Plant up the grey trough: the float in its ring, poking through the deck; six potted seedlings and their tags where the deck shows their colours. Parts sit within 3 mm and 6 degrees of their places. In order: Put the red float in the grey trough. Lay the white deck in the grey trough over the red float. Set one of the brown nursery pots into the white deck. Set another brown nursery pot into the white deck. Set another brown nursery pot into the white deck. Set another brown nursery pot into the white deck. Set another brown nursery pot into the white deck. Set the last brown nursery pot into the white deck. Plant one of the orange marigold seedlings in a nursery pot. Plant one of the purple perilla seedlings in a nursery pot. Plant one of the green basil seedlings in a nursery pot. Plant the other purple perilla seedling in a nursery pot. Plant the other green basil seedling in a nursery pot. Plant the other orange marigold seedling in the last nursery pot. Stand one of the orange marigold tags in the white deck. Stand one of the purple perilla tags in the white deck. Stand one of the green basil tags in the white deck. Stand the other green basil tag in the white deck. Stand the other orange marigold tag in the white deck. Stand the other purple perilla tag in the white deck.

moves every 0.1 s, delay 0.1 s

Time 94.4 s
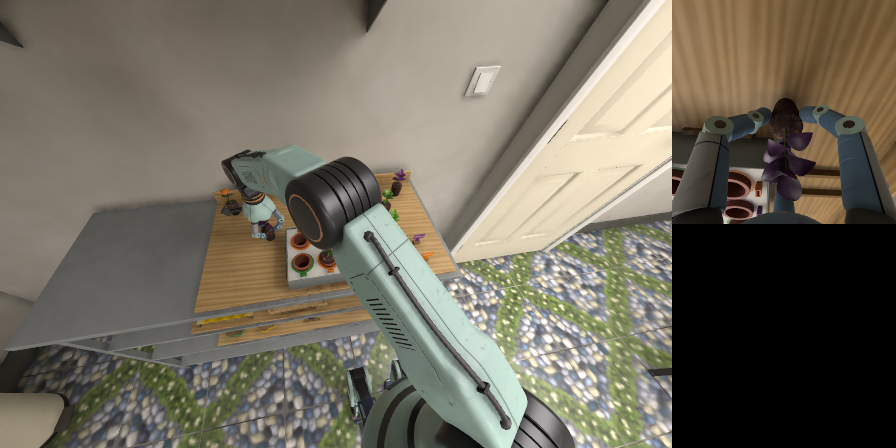C553 R443652361500600501527499596037t500475647i524515647m477513647e499558303

Rt500505498i495496498m503498498
Rt500510498i489493497m507496497
R500498500t500511497i488493496m508496496
R500490500t500509497m508495497
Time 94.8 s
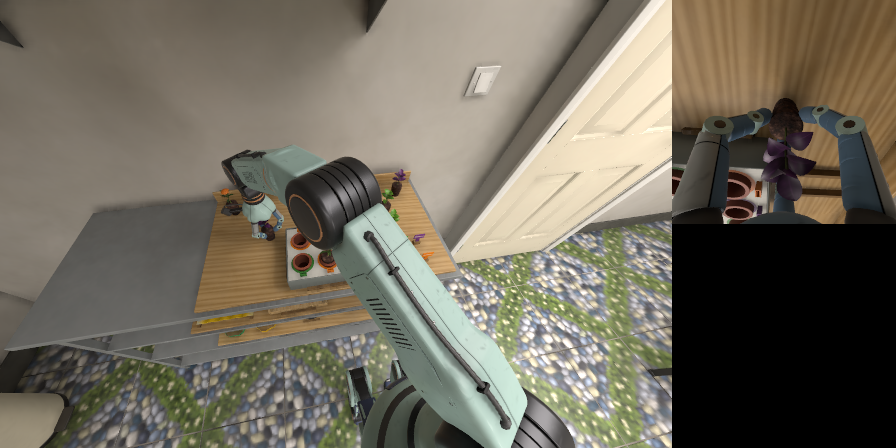C553 R443652361500600501527499596035t500477647i523515647m478512646e499558302

R502480500500498500500i489492496
R508472498500494500500m509495497
R515468497500489500500
R523470496499485500500
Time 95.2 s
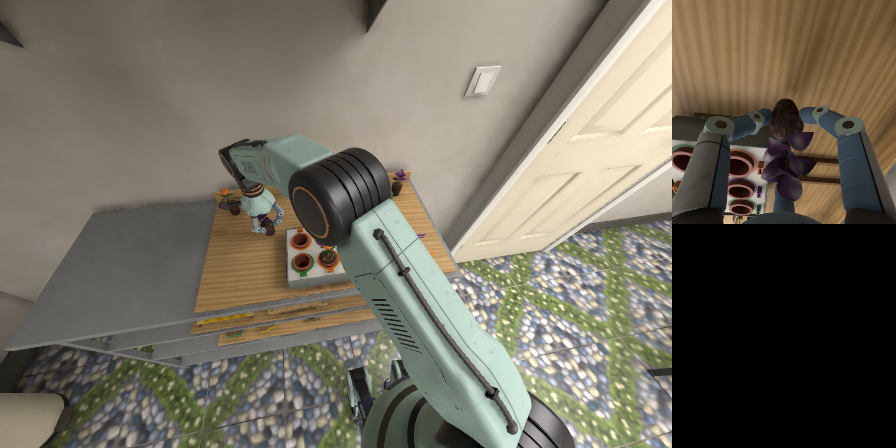C553 R446641360500600501518499598035t500477647i523515647m478512646e503551300

R528475494499483500500
R530482494499482500500t500510496i488490494m511494495
R531487494500481500500t500511496i486490494m512494495
R531490494500481500500t500512495i485489493m513493494
